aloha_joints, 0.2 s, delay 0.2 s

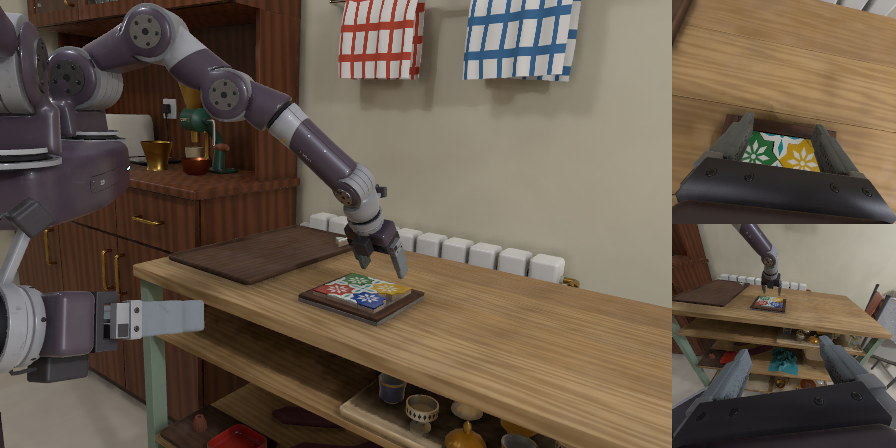R joints 84 72 -7 127 -125 -68 153, 247 -331 910, 70 67 -26, 71 -64 28, 94. L joints -15 60 54 17 131 -40 93, 635 148 805, 42 39 -82, 67 -74 -1, 81. Torso joints 734. Base. Camera 324 -826 1120, 20 95 -22, 98 -20 4
[-0.256, 1.045, 0.948, 0.289, 2.290, -0.691, 1.617, 0.86, 1.468, 1.259, -0.130, 2.211, -2.174, -1.189, 2.679, 1.00, 0.734, 0.000, 0.000, 0.000]

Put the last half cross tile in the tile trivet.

[-0.120, 0.872, 1.103, 0.342, 2.184, -0.587, 1.609, 0.86, 1.467, 1.259, -0.130, 2.212, -2.173, -1.189, 2.678, 1.00, 0.733, 0.000, 0.000, 0.000]
